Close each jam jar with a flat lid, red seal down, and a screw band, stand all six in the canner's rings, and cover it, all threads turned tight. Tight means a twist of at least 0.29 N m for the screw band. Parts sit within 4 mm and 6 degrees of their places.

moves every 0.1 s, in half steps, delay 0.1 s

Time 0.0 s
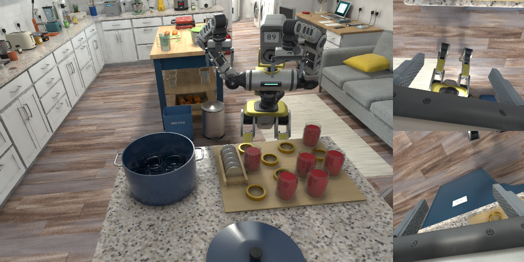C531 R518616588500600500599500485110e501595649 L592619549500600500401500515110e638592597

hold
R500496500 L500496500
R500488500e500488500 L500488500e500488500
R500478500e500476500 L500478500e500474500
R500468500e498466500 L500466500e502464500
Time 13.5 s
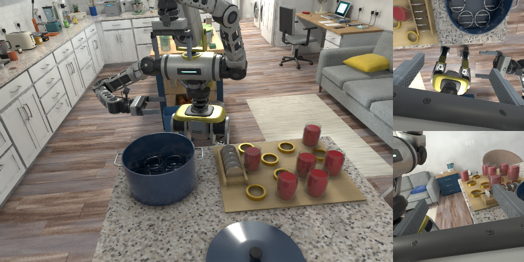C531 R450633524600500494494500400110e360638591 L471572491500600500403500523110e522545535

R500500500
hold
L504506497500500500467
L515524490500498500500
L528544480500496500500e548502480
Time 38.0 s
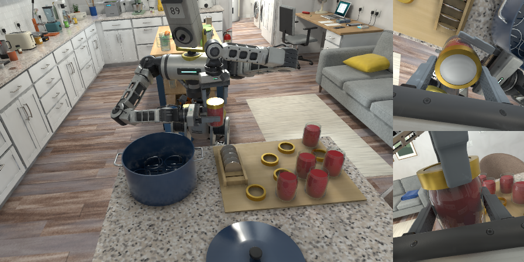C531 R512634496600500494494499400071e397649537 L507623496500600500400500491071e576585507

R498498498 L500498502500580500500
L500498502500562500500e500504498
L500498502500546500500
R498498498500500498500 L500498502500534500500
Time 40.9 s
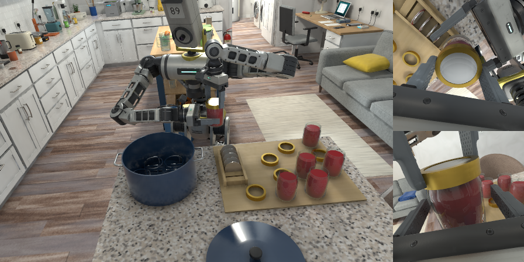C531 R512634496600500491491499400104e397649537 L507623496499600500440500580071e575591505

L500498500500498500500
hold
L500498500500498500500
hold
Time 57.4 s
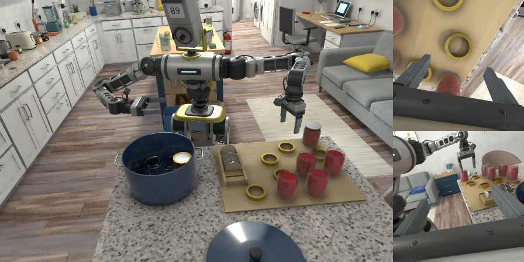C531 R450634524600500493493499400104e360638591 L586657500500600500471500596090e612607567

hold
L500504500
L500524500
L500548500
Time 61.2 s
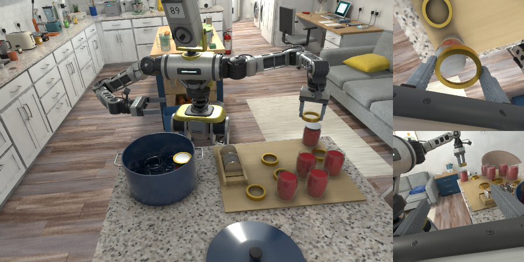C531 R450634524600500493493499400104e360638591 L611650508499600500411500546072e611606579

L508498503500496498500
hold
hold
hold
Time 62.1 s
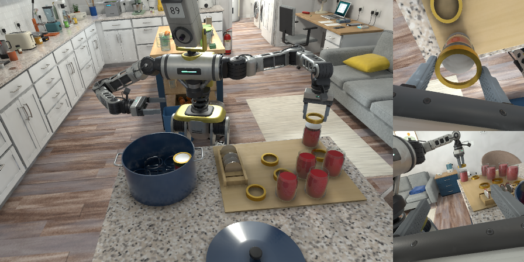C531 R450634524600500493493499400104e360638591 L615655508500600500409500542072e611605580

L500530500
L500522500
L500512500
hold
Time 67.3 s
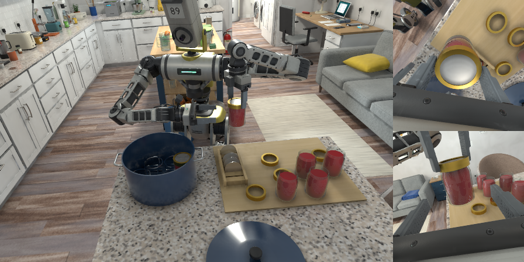C531 R509634497600500493493499400104e394650539 L527624496501600500554500416072e592598516

L413488495500472500500e439446466
L427494499500478500500e446464471
L448496503500482502500
L470496502498490502500
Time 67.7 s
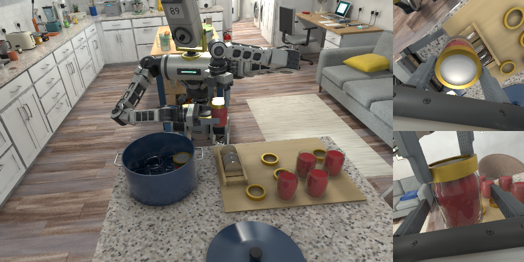C531 R511634496600500493493499400104e397649537 L510622496501600500569500428072e579587509

R500500500500500500460 L488498502
R500500500500500500460 L496498501500500500500
R500500500500500500460
R502500502500500500490
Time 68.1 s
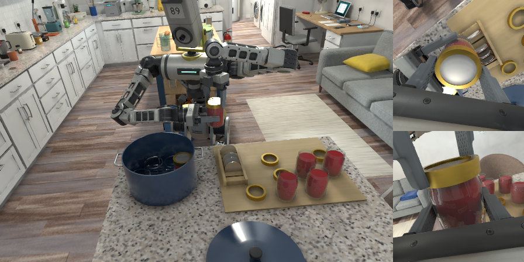C531 R512634495600500493493499400070e397649537 L507622496500600500571500430072e576586507

R502500502500500500490
R500500502500498500490
hold
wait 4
L500496500500542500500
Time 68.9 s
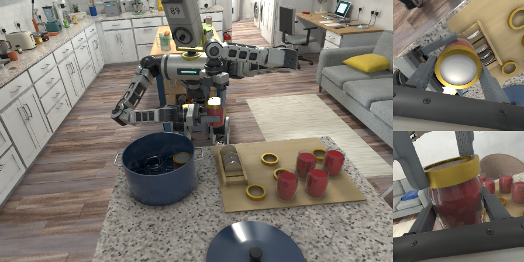C531 R512634495600500493493500400070e397650537 L507622496500600500571500430072e576586507

L500498500500584500500
L500498500500596500500e501510496
L498498500500598500500e502496502
R502500500 L498496500500598500500
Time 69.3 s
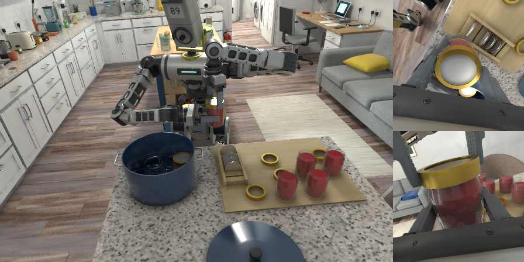C531 R512634496600500493493499400070e397650537 L507622496501600500530500404072e575588506

L498498500500598502500e502504500
L498498500500598502500e505494505
L498496502500600502500
L498496502500600502500e500504498
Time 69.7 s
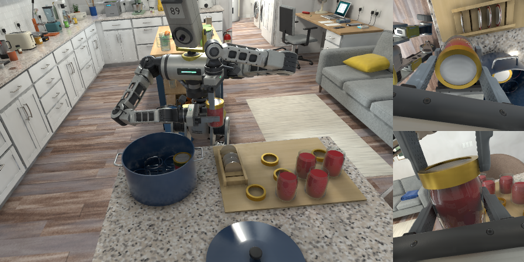C531 R512634496600500494494499400070e397650537 L507623496501600500457500410072e576587506

L498498502500598502500e503496504
L498498502500598502500
R500500498502502500500 L498496502500600502500e499508496
L498496502500600502500e502496502
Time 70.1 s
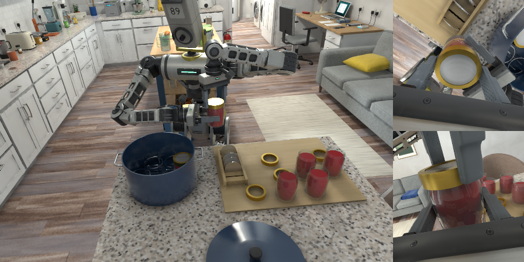C531 R512634496600500494494499400070e397650537 L507623496501600500407501463072e576588506

L498498502500596502500e503494504
L498496502500580502500
L498496502500562502500
L500496502500546502500
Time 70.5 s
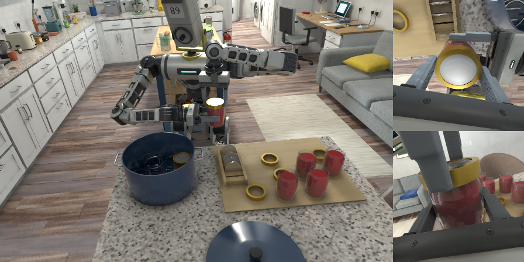C531 R512634496600501493493499400070e397649537 L507623496500600500405500531072e576588506

L500496502500534502500e503496504
L500496502500526500500e505484509
L500496502500522500500
L500496502500520500500
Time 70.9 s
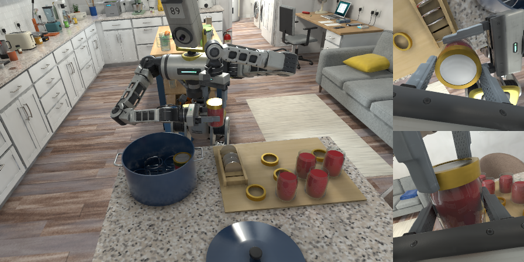C531 R512634496600501493493499400070e397649537 L507623496500600500416500555072e576588506

L500496502500520500500
L500496502500520500500
L500496502500520500500
L500496502500520500500
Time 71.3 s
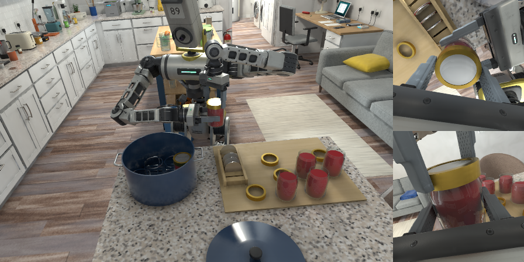C531 R512634496600500493493499400070e397649537 L507623496500600500428500569072e576589506

L500496502500520500500e502498502
L500496502500522500500
L501496504500522500500
R500500500500500500500 L500496500500500500500
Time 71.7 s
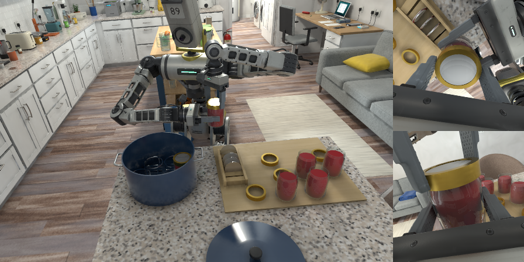C531 R512634496600500492492499400070e397649537 L507623496500600499436501577072e576589506

hold
hold
hold
hold
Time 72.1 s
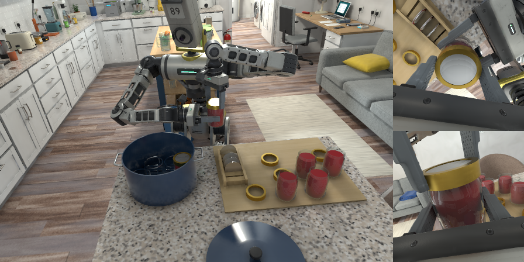C531 R512634496600500492492499400070e397649537 L507623496500600500439500579072e576589505

hold
L500498500500504500500
L500498500500512500500
L500496502500518500500
L500496502500520500500
L500498502500516500500
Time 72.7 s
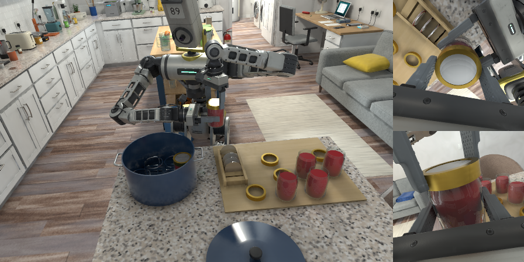C531 R512634495599500489489499401070e396648537 L507623495500600499441500581072e576589505

L500498502500512500500
hold
L498496502500510498500
hold
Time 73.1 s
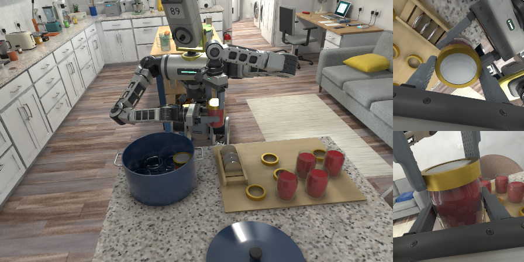C531 R512634495599500489489499401070e396648537 L507623495500600500447500585072e576590505

hold
L500498500
hold
R501500504500494500534
hold
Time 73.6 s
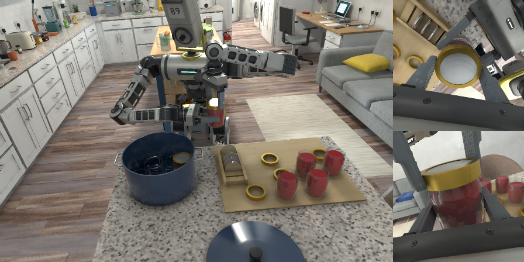C531 R512634495599500489489499401070e396649537 L507623495500600500448501585072e575590505

R500498502
L500496500500498502500
hold
L500496500500496500500
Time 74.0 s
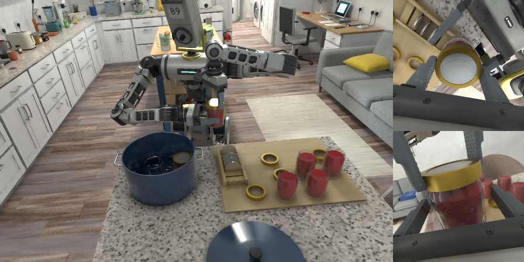C531 R512634495600500491491499400104e397649537 L507623495500600500450500587072e575590505

hold
hold
hold
R472500504
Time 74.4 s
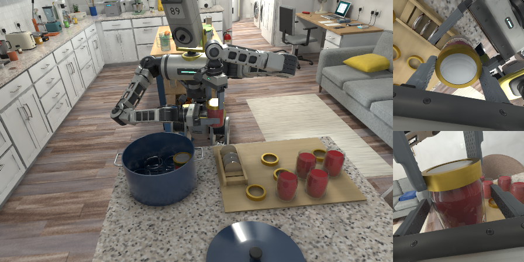C531 R512634495600500492492499400104e397649537 L507623495500600500448500586072e575590505

R442500506
R409500512
R390500523 L496496501500498500500
R384500541 L477498493500494500500
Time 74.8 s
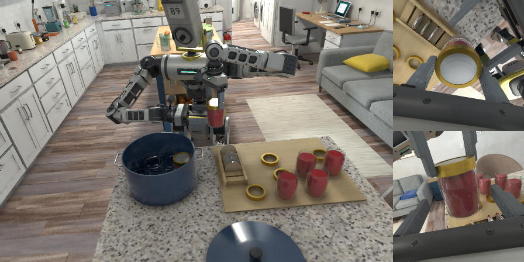C531 R497634497600500491491499400104e389651543 L507623495500600500448500586072e575590505

R385500560500500500500 L451498482500488500500
R386500568 L424498472500484500500e432482473
R390500569 L405498466500480500500e411478471
R394500570 L398496463500466500500e404478476
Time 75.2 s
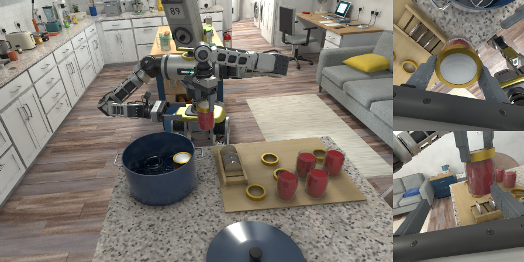C531 R472634510600500491491499400104e372650565 L495623491500600500440500580072e566588501

R400500568 L398498461498456500500e401482483
R422500553 L396498461498454500500e396486490
R446500535 L396498461500458500500e393492496
R472500518 L417500469500468502500e413494501
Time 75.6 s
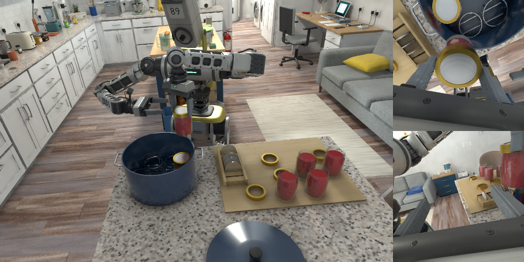C531 R454634522600500491491499400104e362642588 L475623483501600500421501561072e544584497

L445500479498480502500
L474496489498490500500
hold
hold
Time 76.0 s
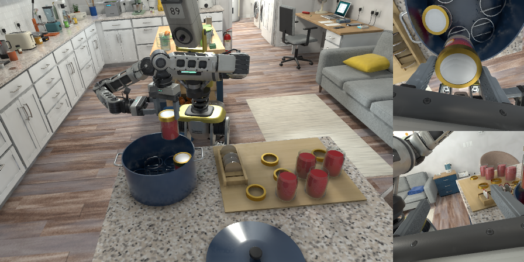C531 R450634524600500491491499400104e360639592 L461624478500600500411500546072e529583497

hold
hold
L498524500
L496554499
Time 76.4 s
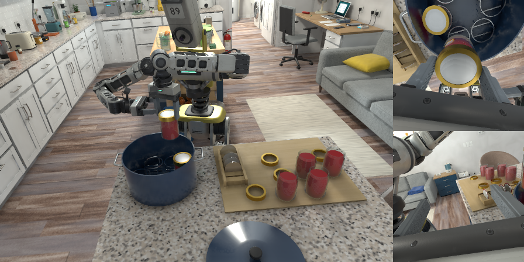C531 R450634524600500491491499400104e361639592 L461624478500600500411500546072e529583497

L498586498
L500602500
L500600502
L500586500
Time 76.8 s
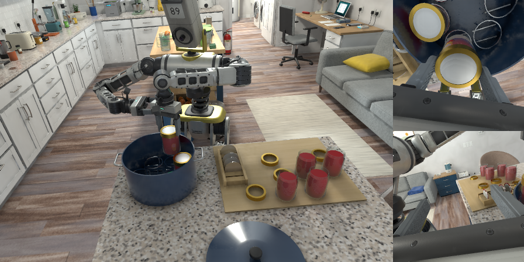C531 R450634524600500491491499400104e361639591 L461645478500600500411501546072e531592494

L500570500
L500556502
L500540502e500514498
L500530502500500502511e500510498
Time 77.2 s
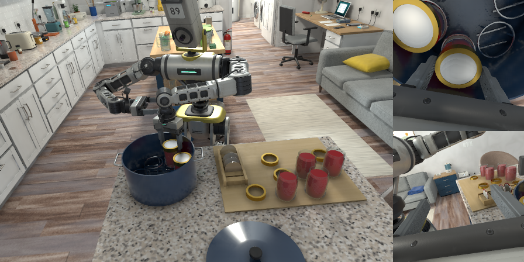C531 R450634524600500491491499400104e361639591 L461659478501600500411501546072e531600492

L500514500e502502500
L500504500
hold
hold
hold
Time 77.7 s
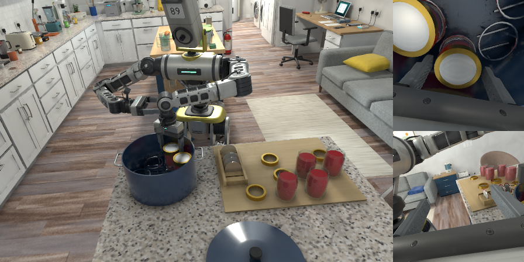C531 R450634524600500491491499400104e361639591 L461663478500600500411500546083e531601492

L502474500
L502446500500498500494
L510430503500494500500
L527434507500488500500
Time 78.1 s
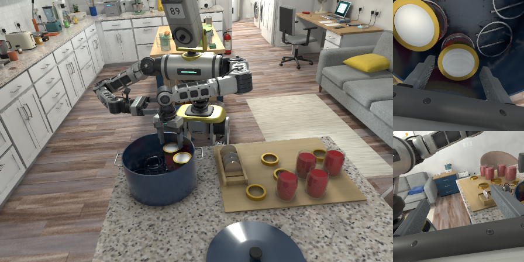C531 R450634524600500491491499400104e361639591 L461657478500600500411500546077e532599493

L556450513502482500500
L585470519502478500500
L606492522500476500500
L616508523500472500500
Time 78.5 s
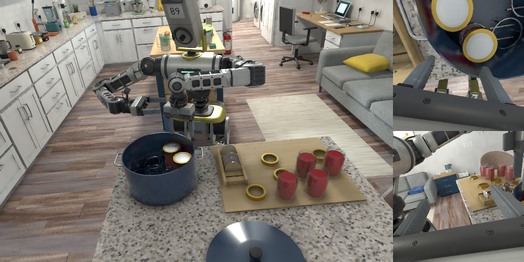C531 R450634524600500491491499400104e361639591 L476646481499600500405500532077e544593494

L622520526502468498500
L624528526502464498500e619512543
L622532526500466500500
L614532525500470500500
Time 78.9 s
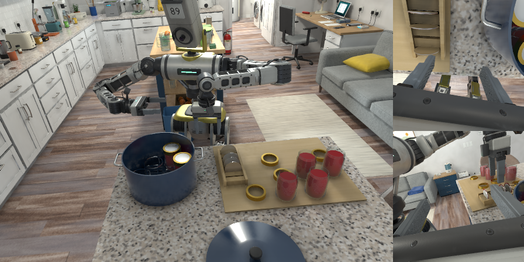C531 R450634524600500491491499400104e361639592 L502650487500600499400500508077e570595500

L589526520502478498500
L560518514502486498500
L529510506
L508504503
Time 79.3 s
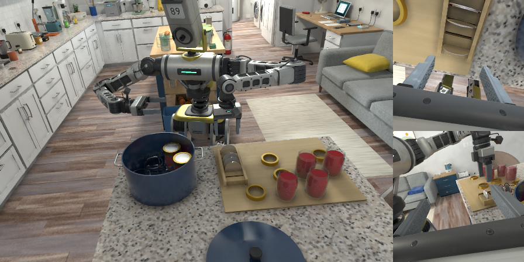C531 R450634524600500491491499400104e361639591 L519655491500600500400500493077e588600512

hold
hold
L502522498
L502546498
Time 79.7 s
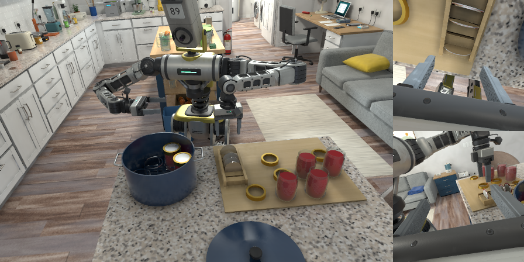C531 R450634524600500491491499400104e361639591 L520656491500600500400500493077e589600512

L500566498
L500576498e497520494
L500566498
L500546500
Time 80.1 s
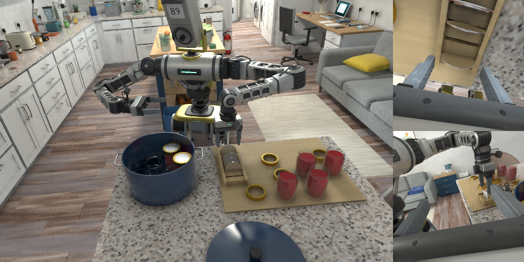C531 R450634524600500491491499400104e361639591 L520671490500600500400500493077e588605511

L500534500
L500526500
L500516500
hold
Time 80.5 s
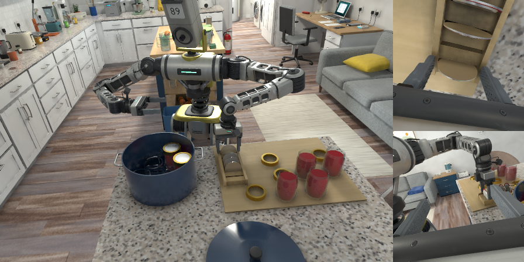C531 R450634524600500491491499400104e361639591 L520677490500600500400500493077e587608510

hold
L500500500500500500487
hold
hold
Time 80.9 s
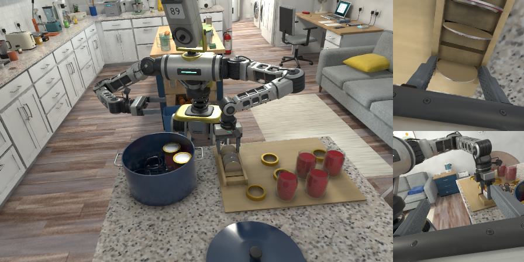C531 R450634524600500491491499400104e361639591 L520678490500600500400500493071e587608510

L500500500500500500496
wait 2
L500490500
L500472500
L500466500
